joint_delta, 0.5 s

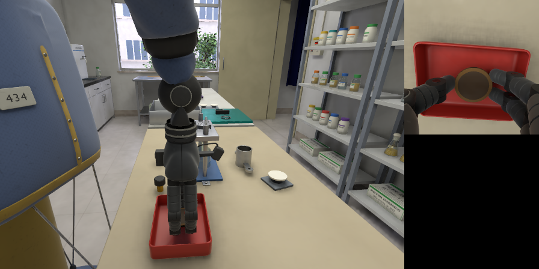R joints 127 16 -127 135 -48 9 -88, 504 -32 43, 0 0 -100, 33 -95 0, 48, tips 0 -35 176, 15 35 178, -15 36 178. Torso joints 556. Base. Camera 626 -398 368, -20 92 -34, 97 22 2

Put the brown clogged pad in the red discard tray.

R486493493499502480501485t500507498i500497500m500493499 B500500500
